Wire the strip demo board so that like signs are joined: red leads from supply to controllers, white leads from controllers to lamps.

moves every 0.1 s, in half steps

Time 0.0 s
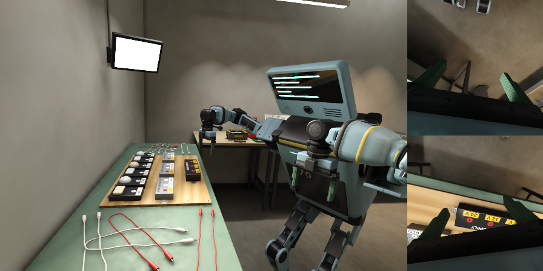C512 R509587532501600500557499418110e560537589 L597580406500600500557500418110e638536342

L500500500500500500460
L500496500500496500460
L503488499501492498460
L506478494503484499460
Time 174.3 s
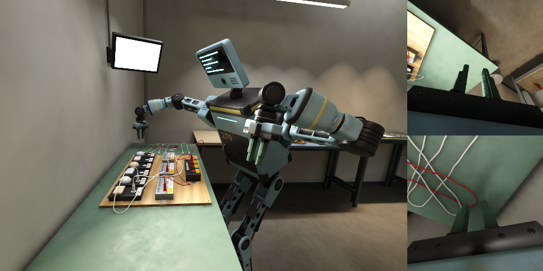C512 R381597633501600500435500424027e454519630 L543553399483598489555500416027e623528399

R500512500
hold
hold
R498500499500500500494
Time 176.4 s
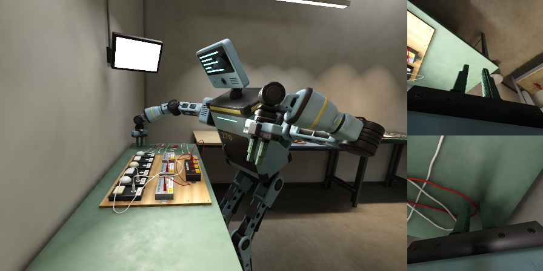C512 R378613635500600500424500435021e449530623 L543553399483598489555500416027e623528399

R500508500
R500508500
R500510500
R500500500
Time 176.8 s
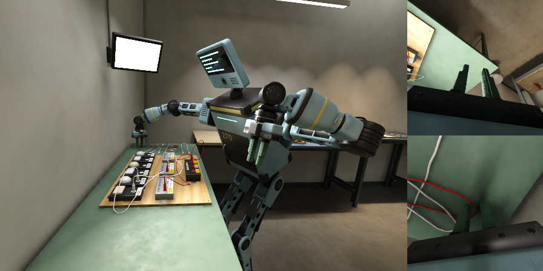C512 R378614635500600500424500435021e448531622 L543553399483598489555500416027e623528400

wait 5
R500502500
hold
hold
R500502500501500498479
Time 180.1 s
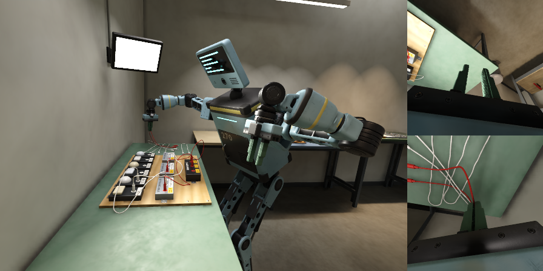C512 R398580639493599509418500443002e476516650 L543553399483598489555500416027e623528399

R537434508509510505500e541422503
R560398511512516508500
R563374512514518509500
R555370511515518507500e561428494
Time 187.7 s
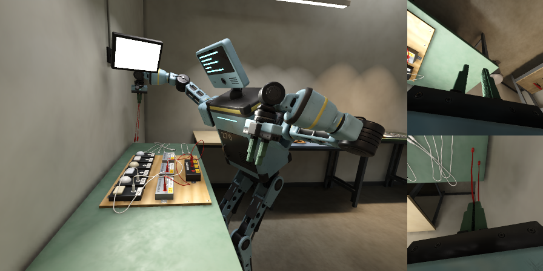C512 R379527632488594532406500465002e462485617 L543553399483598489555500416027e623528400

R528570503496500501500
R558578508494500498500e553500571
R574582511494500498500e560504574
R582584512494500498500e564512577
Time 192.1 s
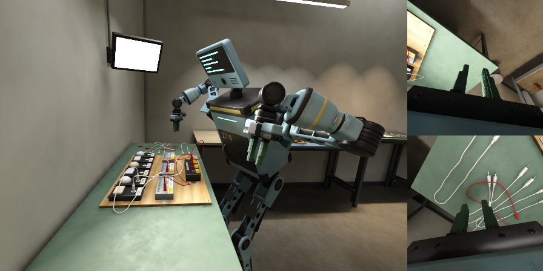C512 R450578638502600499459500409027e516486651 L543553399483598489555500416027e623528399

R487472489494444486500
R485476489496444486500
R484478491498444487500
R482482490500444485500
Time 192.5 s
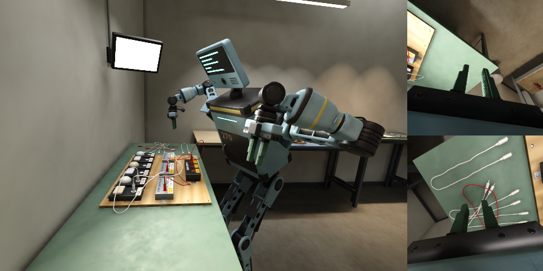C512 R446573636513599500500499400027e510490653 L543553399483598489555500416027e623528399

R482484492502444486500
R482488492502444486500
R482490492505444485500
R480492491507444485500
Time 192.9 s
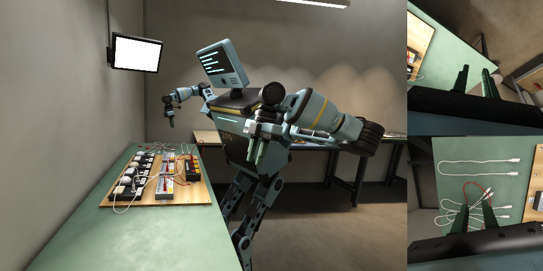C512 R442570635522597510541500409027e501493653 L543553399483598489555500416027e623528399

R477492493506444487500
R477492493507444490500
R477494495509444490500
R475496494511444491500
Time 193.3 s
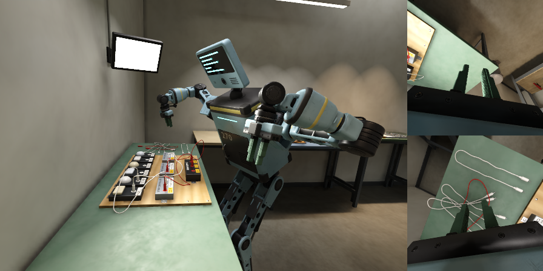C512 R437568633522594525575499434027e493497652 L543553399483598489555500416027e623528399

R473498493513444492500
R473500491513444492500
R471500493513446494500
R471502493514444496500e480516498
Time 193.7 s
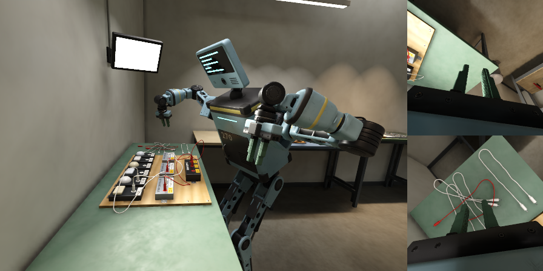C512 R432568632515591540594499465027e486500651 L543553399483598489555500416027e623528399

R471502493513444498500
R469504492515444499500
R469504492515444500500
R470506490515444500500
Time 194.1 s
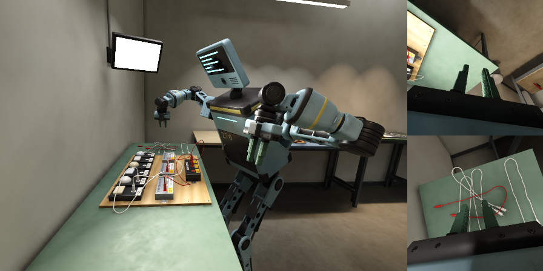C512 R424569630494585552599500512027e484502650 L543553399483598489555500416027e623528400

R470508490514444502500
R470512488513444504500
R470512488513446506500
R470514488512444508500
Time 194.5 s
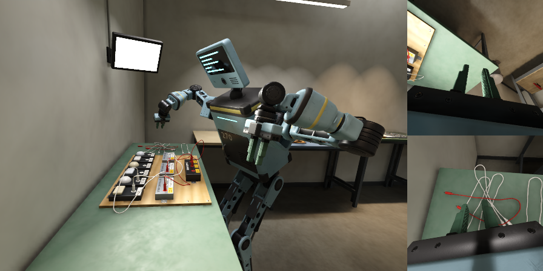C512 R419571628472580554588499547027e485500650 L543553399483598489555500416027e623528400

R470518488512444510500
R475522488512444510500
R476528488510444509500
R478536489507444511500
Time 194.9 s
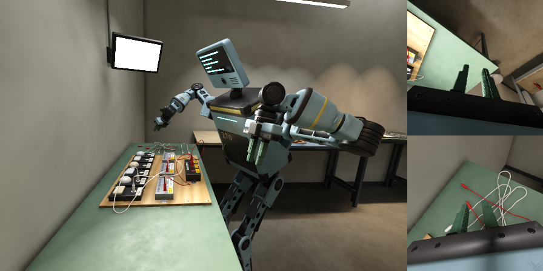C512 R413576625446573542561499579027e488497650 L543553399483598489555500416027e623528400

R481542488506446513500
R485552489506448513500
R488560492505454512500
R493564496502468507500
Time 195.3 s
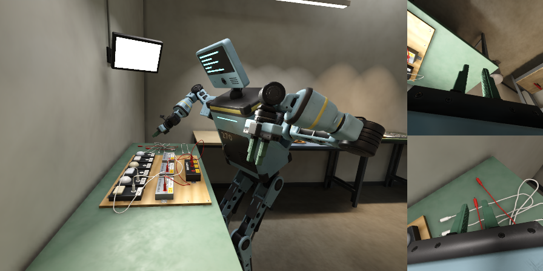C512 R410587623428566521528500596027e490499652 L543553399483598489555500416027e623528400

R496562499501484504500
R498546499
R497528501
R497512501500500500500
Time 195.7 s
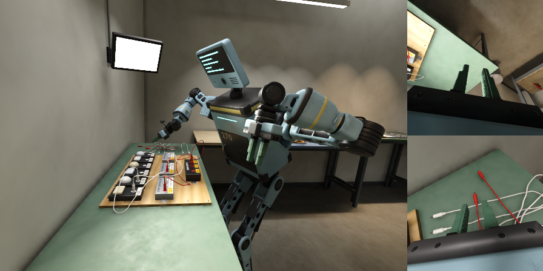C512 R409598623425564516520500598027e487506654 L543553399483598489555500416027e623528400

hold
hold
R491504501
R478510503
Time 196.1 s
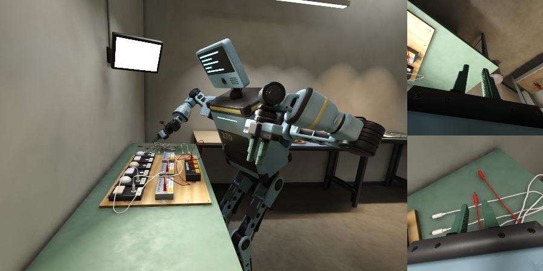C512 R408599623425565516520500598027e486507654 L543553399483598489555500416027e623528400

R462522507
R453532508500498500500
R455542509
R462544507
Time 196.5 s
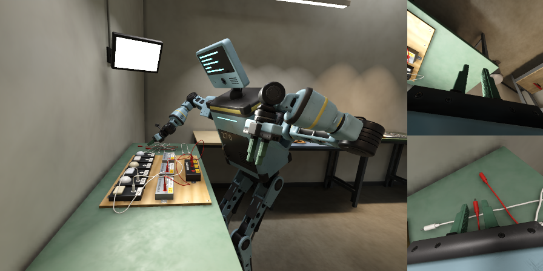C512 R399606625425565515519500598027e482515654 L543553399483598489555500416027e623528400

R476542503
R487536502
R495526503
R497516501
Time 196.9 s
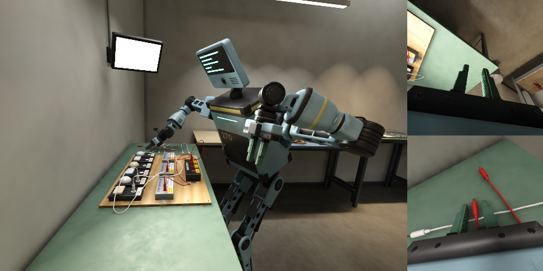C512 R396613625425564515519500598027e478523653 L543553399483598489555500416027e623528400

hold
hold
hold
R501506498500500500473
hold
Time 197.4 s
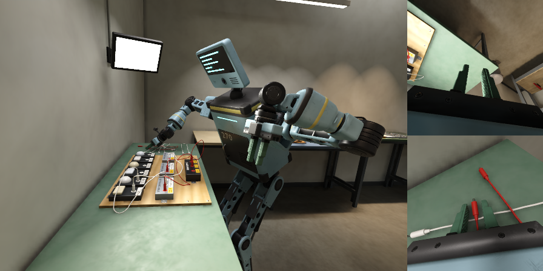C512 R396613625424564515519500598027e478523653 L543553399483598489555500416027e623528400

hold
hold
hold
hold
R501506504
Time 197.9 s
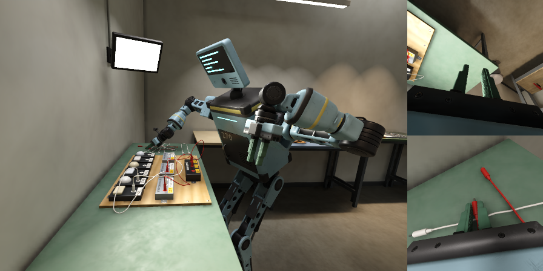C512 R396613624424564515519500598011e478523653 L543553399483598489555500416027e623528400

hold
hold
hold
R500494506
R503480505
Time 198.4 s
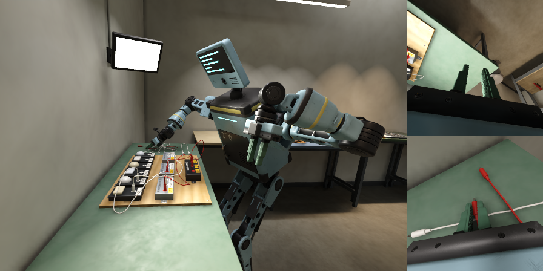C512 R396613625425564515519500598011e478523653 L543553399483598489555500416027e623528400

R503454499499500497500e519468506
R505432491498500493500e522450503
R512416481497502484500e519428493
R522412469495504475500
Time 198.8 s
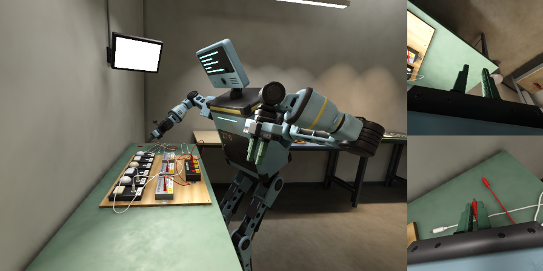C512 R398597623430570515521500598011e482512653 L543553399483598489555500416027e623528399

R530420457493504468500
R539436443491504462500
R547450433491506457500e498460480
R557460421488506452500e490492491
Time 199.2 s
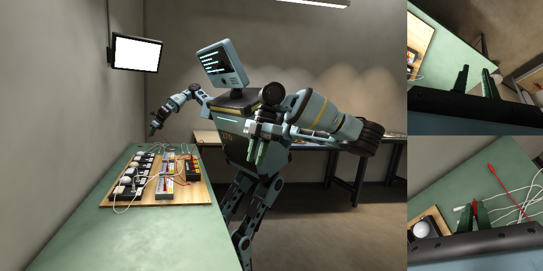C512 R405584612449585513524499597011e483498648 L543553399483598489555500416027e623528399

R567468408485506449500
R573476402484506446500
R575482398485508447500
R575488396485508447500e443518467
